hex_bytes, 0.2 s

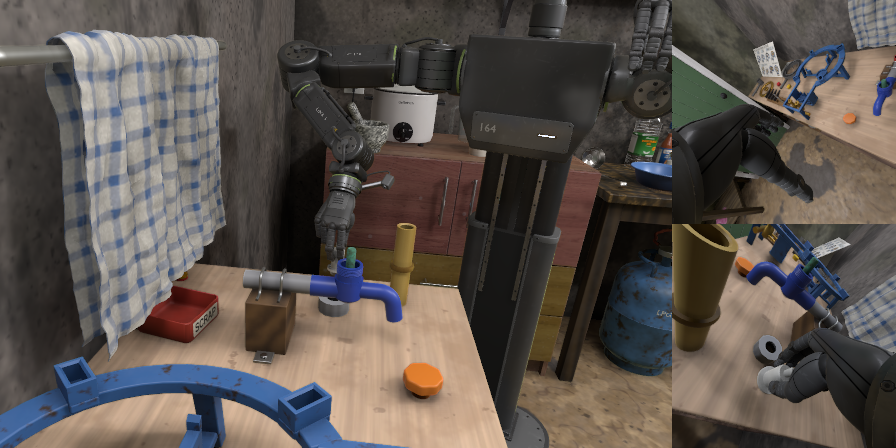R 30 390 846, 0 100 0, -31 0 -95, 17, tips 13 23 104, 20 52 105, 4 54 105, -9 35 47, -18 35 43. L 392 8 660, 0 100 0, 49 0 87, 81, tips 13 10 103, 18 -89 104, 3 -89 105, -11 -90 102, -24 -88 86. Base. Camera 1315, 2 36 93, 100 -6 0

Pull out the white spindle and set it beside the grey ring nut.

8007E58C5802800810F8D800800800800800800800800800800800800800800800800800800800800800000800800800800800800800800800800800800800800800800800800
